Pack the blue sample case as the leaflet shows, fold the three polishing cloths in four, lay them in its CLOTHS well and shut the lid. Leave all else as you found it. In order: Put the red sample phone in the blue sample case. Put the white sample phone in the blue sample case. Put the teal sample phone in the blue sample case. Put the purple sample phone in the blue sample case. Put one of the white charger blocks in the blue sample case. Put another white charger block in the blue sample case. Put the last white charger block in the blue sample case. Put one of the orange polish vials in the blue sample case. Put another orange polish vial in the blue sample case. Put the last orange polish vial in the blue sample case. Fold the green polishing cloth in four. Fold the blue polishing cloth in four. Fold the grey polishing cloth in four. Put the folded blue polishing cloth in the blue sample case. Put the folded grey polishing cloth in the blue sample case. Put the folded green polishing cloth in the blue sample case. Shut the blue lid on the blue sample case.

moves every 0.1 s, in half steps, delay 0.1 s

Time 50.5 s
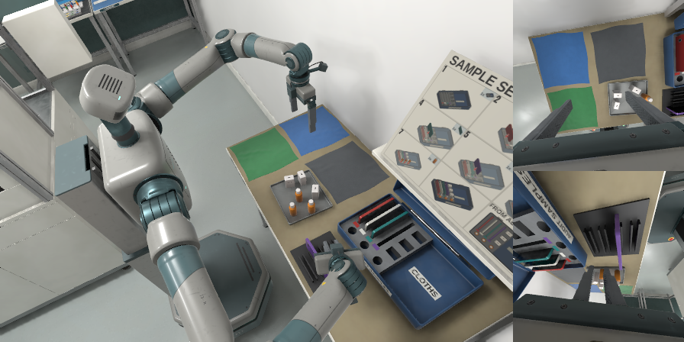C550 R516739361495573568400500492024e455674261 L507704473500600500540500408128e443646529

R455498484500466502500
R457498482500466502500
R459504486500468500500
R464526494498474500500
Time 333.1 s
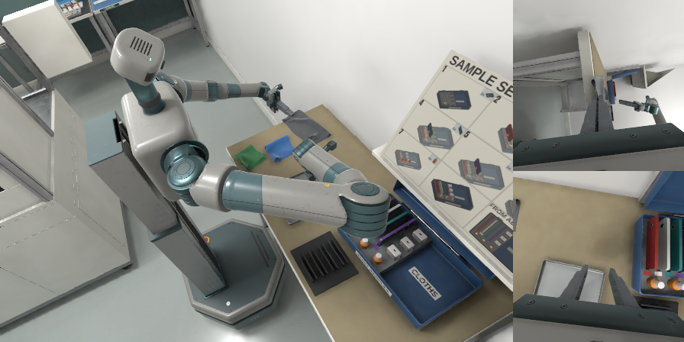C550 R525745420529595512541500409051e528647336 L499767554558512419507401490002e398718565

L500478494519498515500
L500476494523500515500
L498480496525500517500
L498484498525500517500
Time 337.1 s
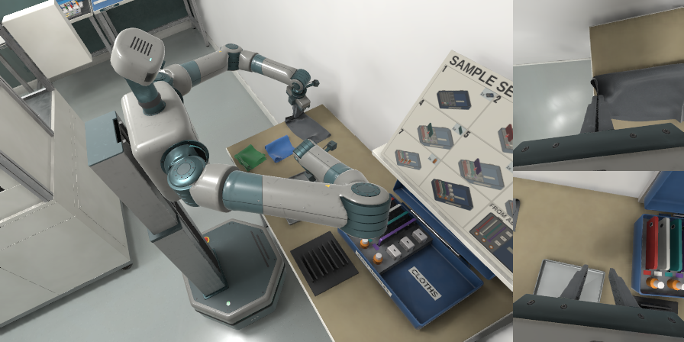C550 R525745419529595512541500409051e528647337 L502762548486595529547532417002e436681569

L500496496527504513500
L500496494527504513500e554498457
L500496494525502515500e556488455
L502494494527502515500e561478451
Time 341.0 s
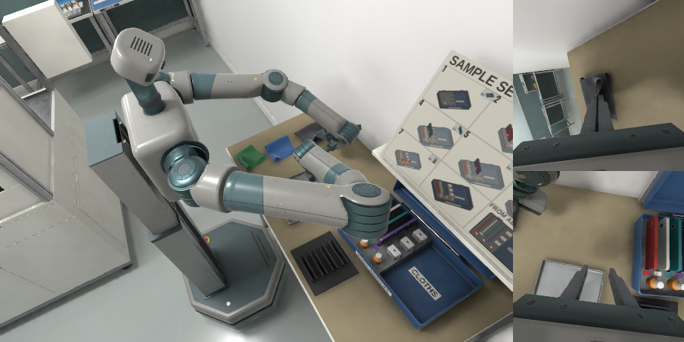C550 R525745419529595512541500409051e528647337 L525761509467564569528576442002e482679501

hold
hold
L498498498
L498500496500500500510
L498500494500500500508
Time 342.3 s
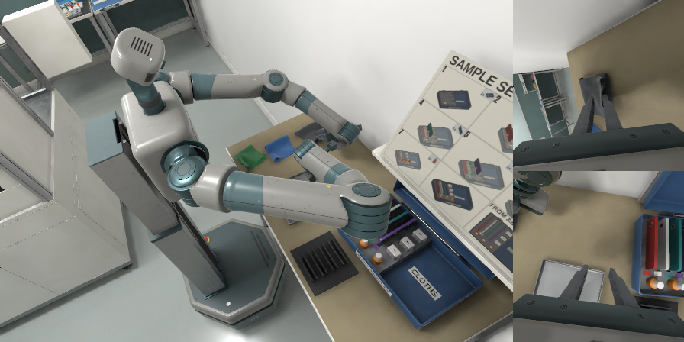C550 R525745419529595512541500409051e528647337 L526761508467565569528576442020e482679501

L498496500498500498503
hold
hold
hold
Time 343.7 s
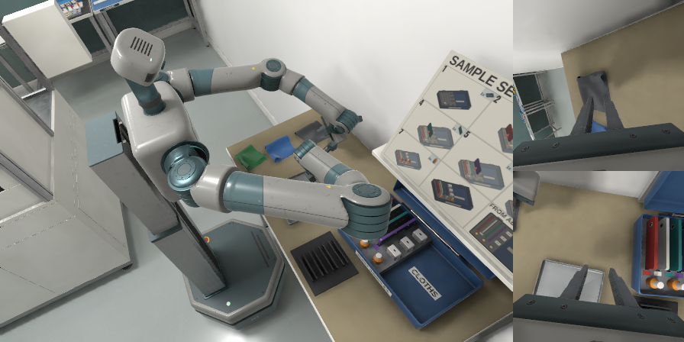C550 R525745419528595513541500409051e528647337 L527754503472578556533563430023e481672510

L475466511468498492500
L473466513466498492500
L473466513466500492500
L473466515468500492500
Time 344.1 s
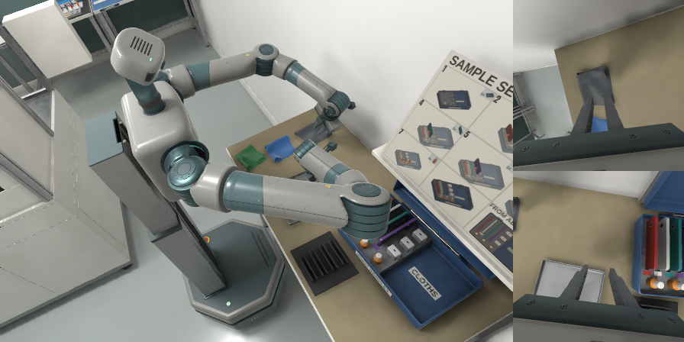C550 R525745419528595513541500409051e528647337 L523749504477588540537547419023e476666527

L471466515468498492500
L467468516468498492500
L459472524466498494500
L448476531466500494500
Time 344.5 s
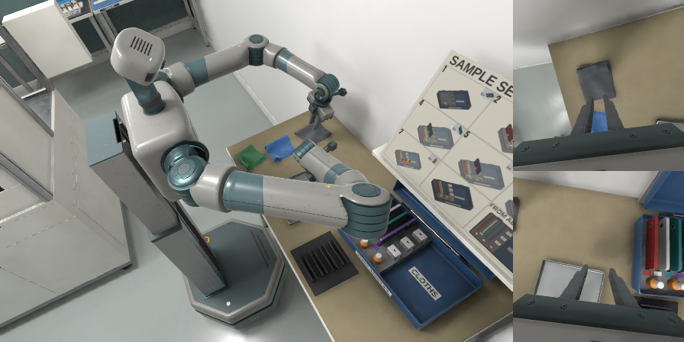C550 R525745419528595513541500409051e528647336 L519743507481595523539529412023e468663542

L438482541466500494500
L432484545468500494500e409500596
L430484546468500496500
L430482546468500496500
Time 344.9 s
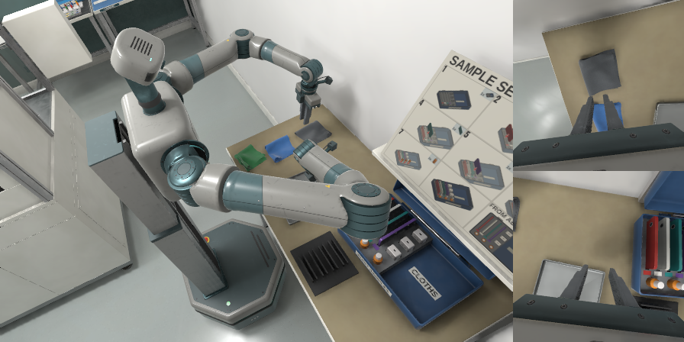C550 R525745419528595513541500409051e528647336 L509740513485599504539510409023e453663560

L430484546466498496500
L430484546466498496500
L436486543470500496500
L444486537474500497500
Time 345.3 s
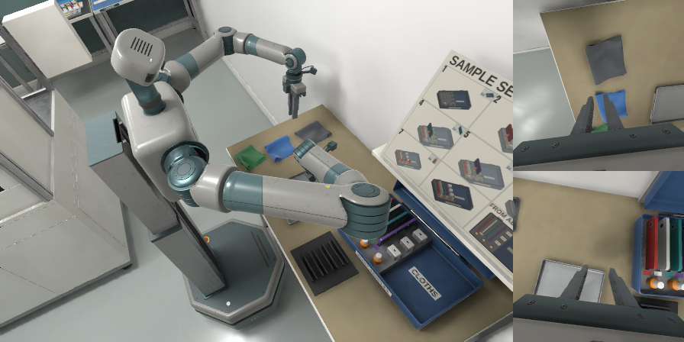C550 R525745419529595512541500409051e528647336 L497738521488598485540491409023e435664574

L457488528480500497500
L467490520486500499500
L481494511492500500500
hold
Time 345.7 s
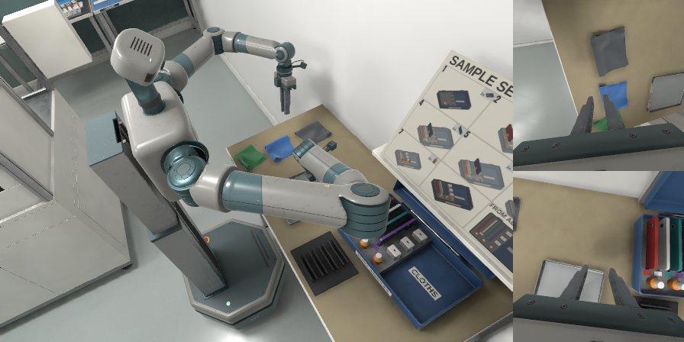C550 R525745419529595512541500409051e528647336 L490736526490596474539480410023e421665581

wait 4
L498498498
hold
L498498496
hold
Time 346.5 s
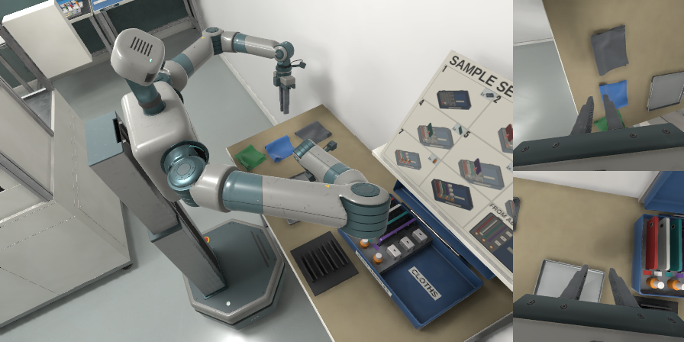C550 R525745419529595512541500409051e528647336 L489736527489596473539479411023e419665581

hold
hold
R494498510 L494498506
R487498523500500500497 L487498511498500498500
R476498543500500498500 L479500523498498494500
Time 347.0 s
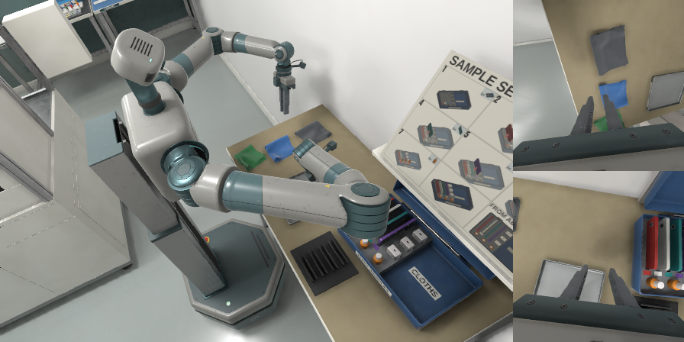C550 R525745420529595512541500409051e528647337 L489736526489596473539479411023e419665581

R467498560 L472500531498498492500
R456498578500500496500e526512609 L466500540499498490500
R449498590e526512625 L462498546499498488500e429492522
R447498597500500496500e521514635 L457498550497496488500
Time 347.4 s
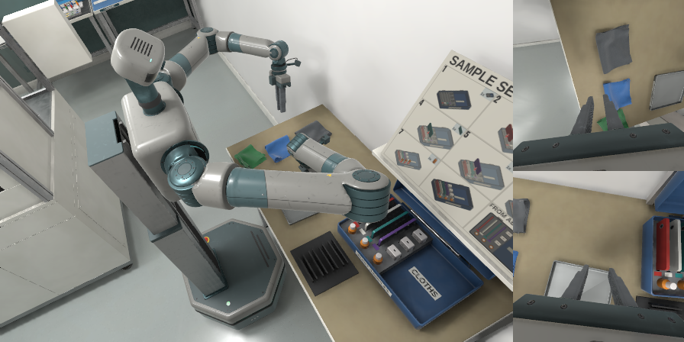C550 R520745429530595512541499409048e532649349 L485736531494596472539477411023e411665584

R445498601500500496497e515512639 L455498550497496488500
R443500599 L455498550497496488500
R445498599500500496500 L455498550499498488500
R445498599 L455498550499498488500
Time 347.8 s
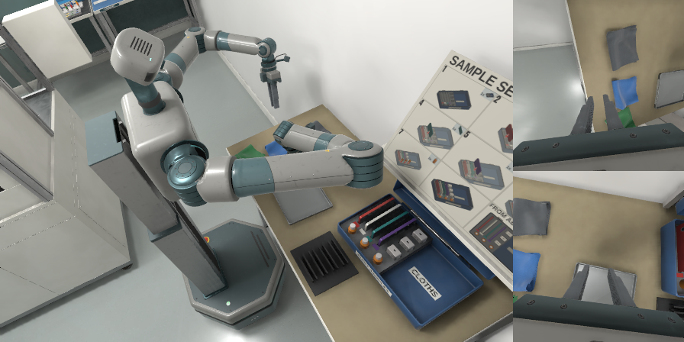C550 R511745446532594512540498409045e535651373 L478736540501595470539472412023e397664588

R445498599502500496500e483514629 L456498548499498486500
R445498599502500496500e478512625 L456498548497496488500
R445498597502500496497e472510621 L456498548497496488500
R445498599500498496500 L456500548499496488500
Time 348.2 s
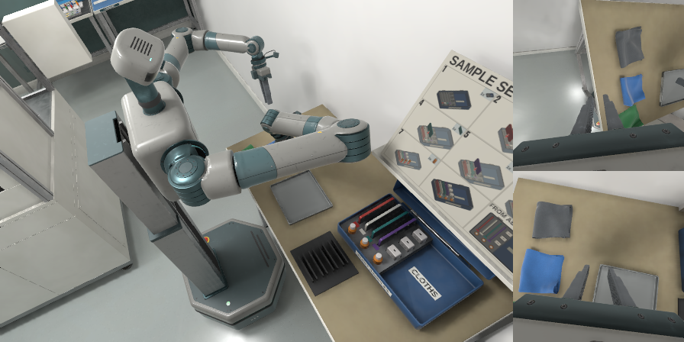C550 R500745466534593512540497408045e531654401 L470736550510595469538467414023e378662589

R447500597500498496500 L456504548499496488500
R447504597502498496500 L456506546499496488500
R447510597502496496500e453520602 L454508544499496488500
R447514597504494494500e445520603 L452508544499496490500
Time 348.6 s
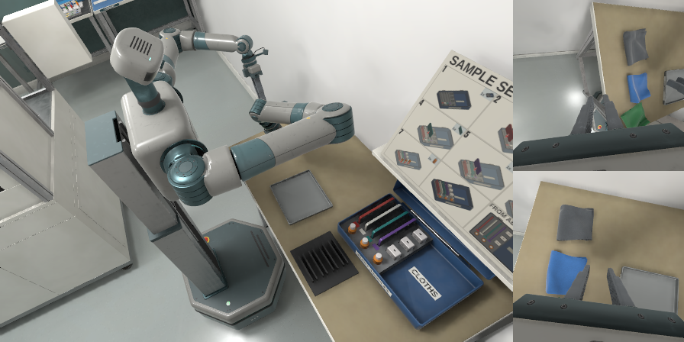C550 R492745481536593512541496409042e525656416 L463737558517593468538464415023e368661589

R447516599504494494500e443520597 L452510544499496490500
R447518597504494494500e439524593 L452510544499496490500
R449520594504494496500e440526583 L454510542499498490500
R458532574 L458508540499498490500
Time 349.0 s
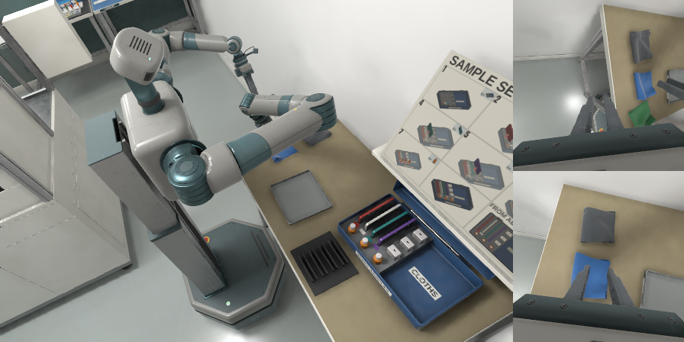C550 R483748498538591514543496410042e516660433 L455739566523592468538461416023e356658587

R471542553502496498500 L462506534498498492500
R484546529502498498500 L471506527498496494500
R491538516 L479502517500498496500
R496524506 L488500509
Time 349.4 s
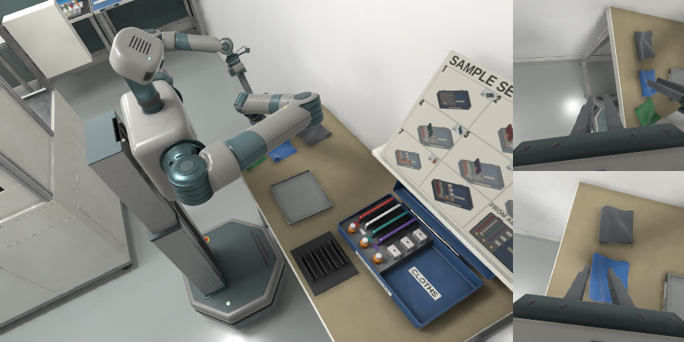C550 R478755509539591515545496411042e508666442 L448741572529590467537458417023e348656585

L492500502500500498500
hold
L498498498
hold
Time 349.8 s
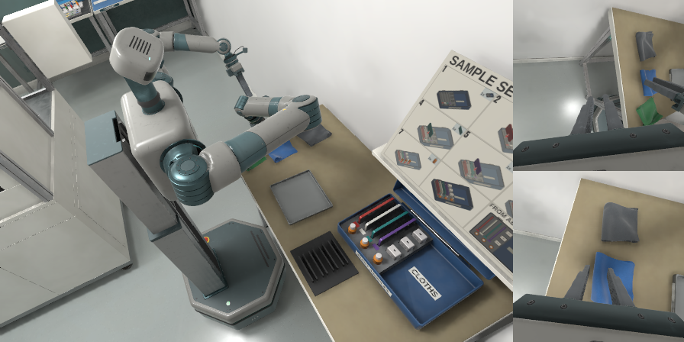C550 R477758510539590516545496411042e507668443 L447741573530590467536457417023e346655584

hold
hold
hold
L500496496
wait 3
R498502496
R500508496500500500504
